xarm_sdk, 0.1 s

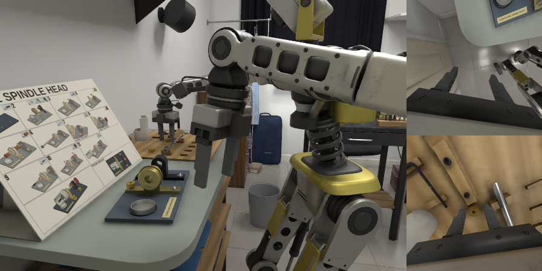R 443 -458 885, 0 0 -100, -83 55 0, 42. L 353 320 1030, 15 0 -99, -68 -72 -10, 72. Base. Camera 427 793 1229, -11 -96 -26, -99 12 -2
right.set_servo_cartesian([443.2, -457.8, 885.3, -180.0, 0.1, -123.5])
right.set_gripper_position(321)
left.set_servo_cartesian([353.1, 320.0, 1030.4, -174.3, -6.2, -44.1])
left.set_gripper_position(557)
base.move(0.0, 0.0, 0.0)

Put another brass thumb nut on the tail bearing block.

right.set_servo_cartesian([443.0, -458.1, 885.8, -179.9, 0.0, -123.8])
left.set_servo_cartesian([353.0, 320.0, 1030.5, -174.3, -6.2, -44.1])
